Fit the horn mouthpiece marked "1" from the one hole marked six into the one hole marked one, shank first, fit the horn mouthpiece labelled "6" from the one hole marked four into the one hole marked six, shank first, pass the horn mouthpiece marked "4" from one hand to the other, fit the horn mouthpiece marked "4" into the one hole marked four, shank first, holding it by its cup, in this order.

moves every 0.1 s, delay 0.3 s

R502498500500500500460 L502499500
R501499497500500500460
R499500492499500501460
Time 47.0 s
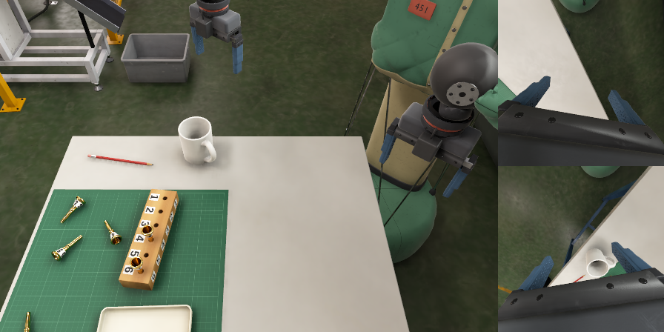C551 R483640445500600500577500436110e456601567 L575639357500600500577500436110e690613314

R496502481499500501460
R493503469498500502472
R490505457497500503500 L501499500
R488506449496500503500e491501454
R487507446496500503500e493498450
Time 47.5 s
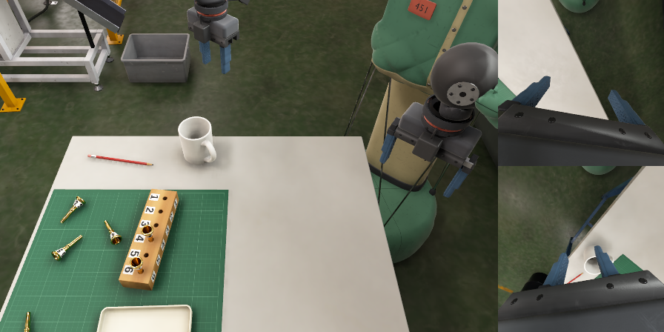C551 R481641437499600499577500436042e454601560 L575639357501600500577500436110e690613314

R487507447496500504500
R487507446495500504500
R487505445495500504500
R486507445496500503500
R486507445496500504500 L501499501
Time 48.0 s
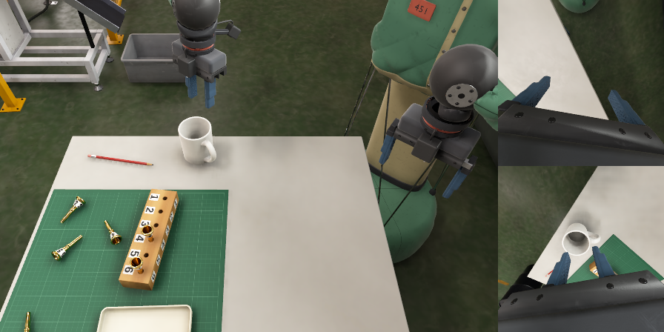C551 R473645410493599492577500436042e450601538 L575639356501600500577500436110e690613314

R486506446495500504500e503501451
R487506446495500504500
R486506447495500504500
R486507447495500503500
R486507445495500503500
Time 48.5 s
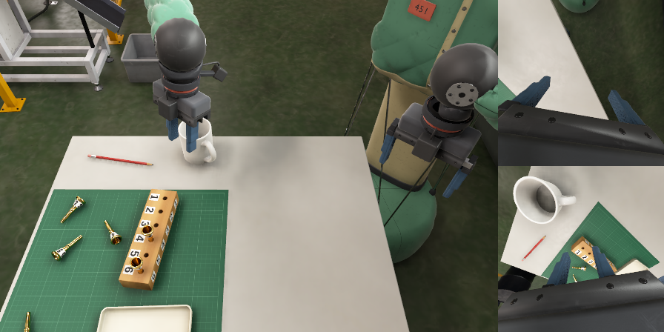C551 R464650381488598486577500436042e450602514 L575639356501600500577500436110e690613314

R486507446496500504500
R486507446496500504500
R486506446495500504500
R486506449495500504500
R488505454496500504500
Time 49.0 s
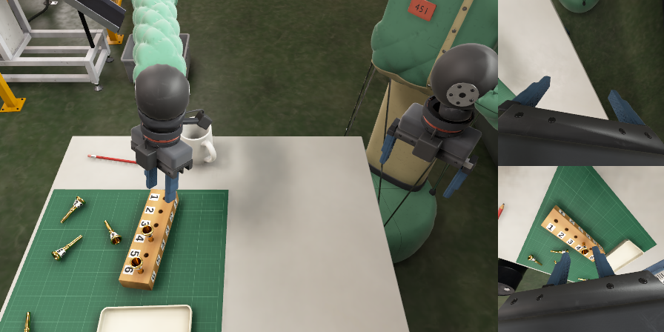C551 R456654353483596480577500436042e455605491 L575639356501600500577500436110e690613314

R491503466497500503500
R494501478497500502500
R496499490
R498498497
hold
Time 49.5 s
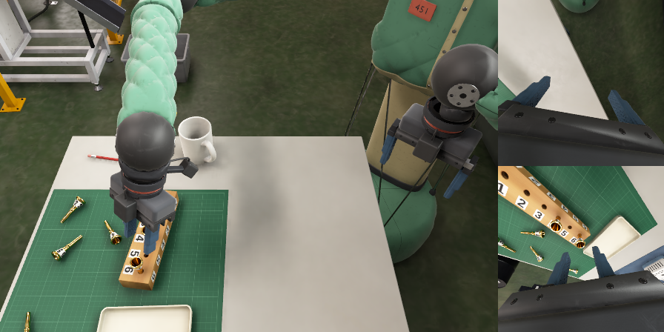C551 R451658332478594475577500436042e460607474 L575639356501600500577500436110e690613314

hold
hold
hold
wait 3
R500498503
R499497504
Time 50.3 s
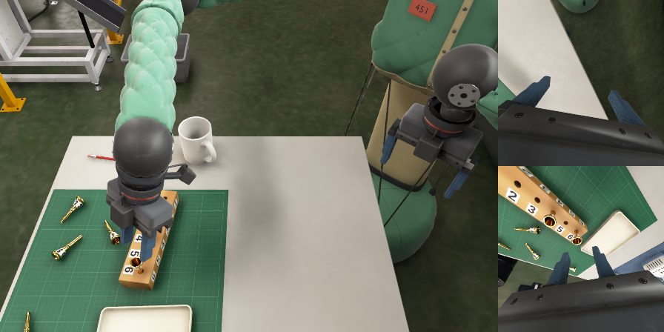C551 R450658331478594474577500436042e461607473 L576639356501600500577500436110e690613314

hold
hold
hold
R499503501
R498509500500500500492
R495520499
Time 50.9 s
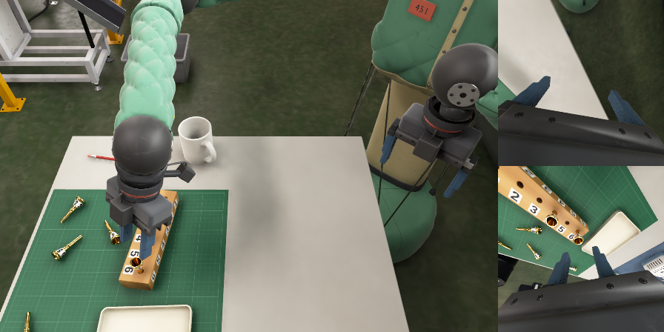C551 R450657332478594474577500436042e461607474 L575639356501600500577500436110e690613314

R493528498
R493530499
R495524499
R498515500
R500509500
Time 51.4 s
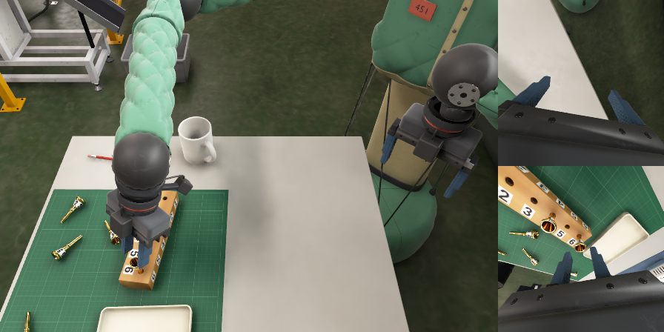C551 R447669331478594474577500436034e461612473 L575639356501600500577500436110e690613314

hold
hold
R500498501500500500485
hold
hold
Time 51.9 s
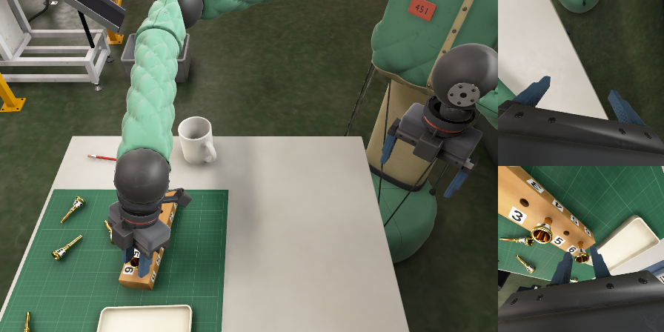C551 R447674330478594474577500436034e461615472 L575639356500600500577500436110e690613314

hold
hold
R500499502500500500493
R500499502500500500504
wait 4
R500493501
R500485501
R500476501
R501471503
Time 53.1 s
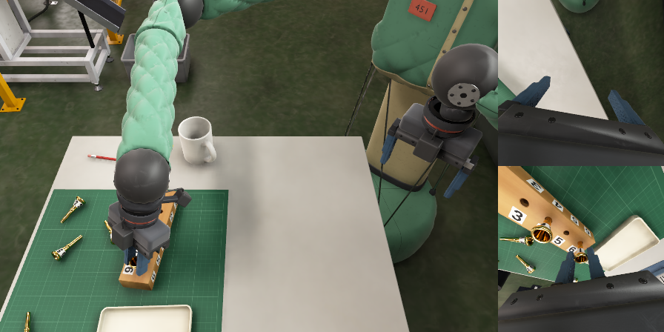C551 R447674330478594474577500436024e461614472 L575639356500600500577500436110e690613314

R502467507
R502465513e499485503
R503465524
R504469536
R505477546
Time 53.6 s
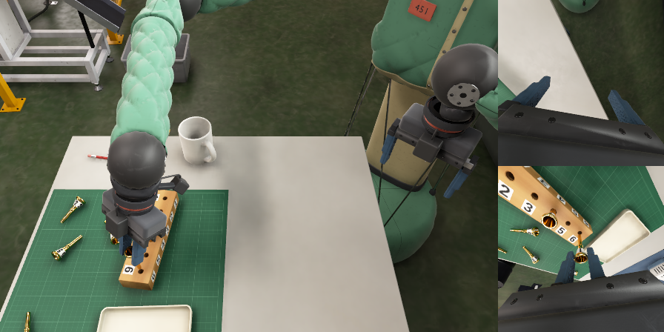C551 R447661332478594474577500436024e460607475 L575639356500600500577500436110e690613314

R505487551500500499500
R505500554
R506512553
R506522547
R505527542
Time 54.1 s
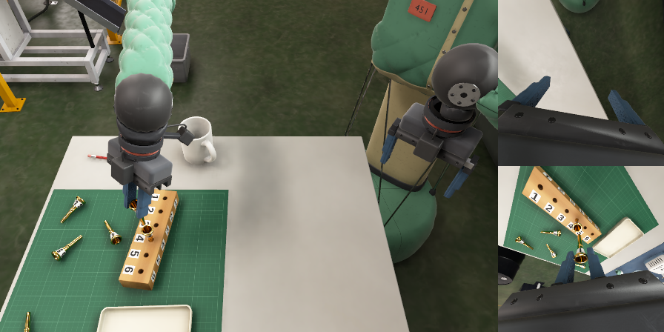C551 R450649352478594473577500436024e453603497 L575639356500600500577500436110e690613314

R504527530 L501499500
R503523519
R502515509
R502509504
hold
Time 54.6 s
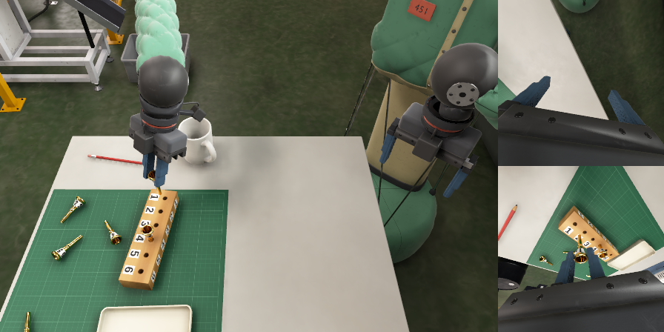C551 R452661372478594474577500436024e450609514 L575639356501600500577500436110e690613314

hold
R501498500 L501498501
hold
hold
hold
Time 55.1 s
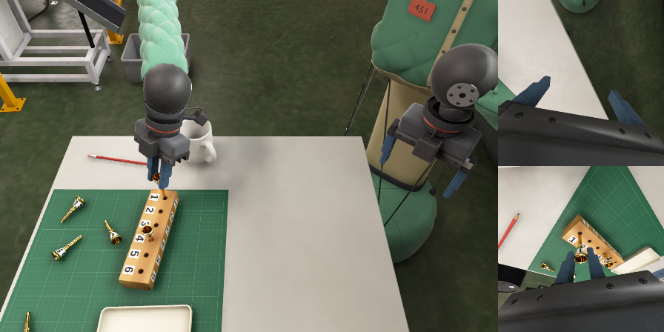C551 R452665374478594474577500436024e450610515 L575639356501600500577500436110e690613314

R501498501
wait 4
R502499499
hold
hold
hold
R502498501500500501500
R503500500501500502500
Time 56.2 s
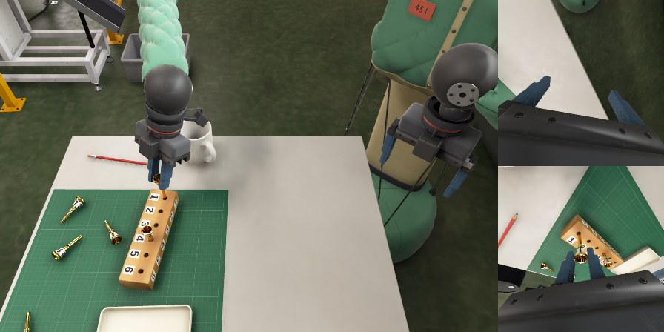C551 R453665373478594474577500436024e450610514 L575639356501600500577500436110e690613314

R503502499501500502500
R501503499
R500504501500500501500
R501504501
R501504501
R501504501
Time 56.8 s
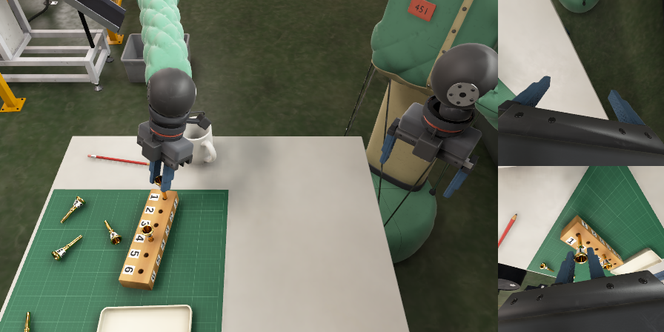C551 R453667373476594475577502436024e450611513 L575639356501600500577500436110e690613314

R501504501
R501504501
R501504500
R501504500
R501505501
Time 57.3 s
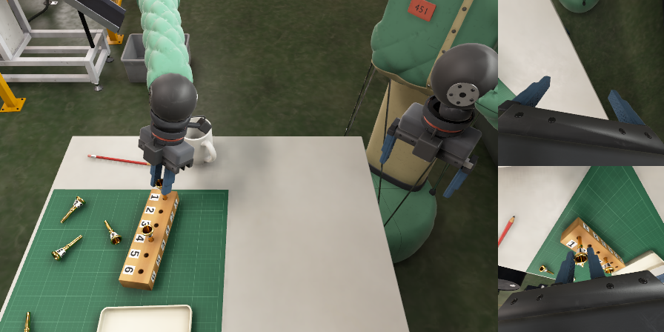C551 R453670373476594475577502436024e450612513 L575639356501600500577500436110e690613314

R501505501
R501504501
R501502500
hold
hold
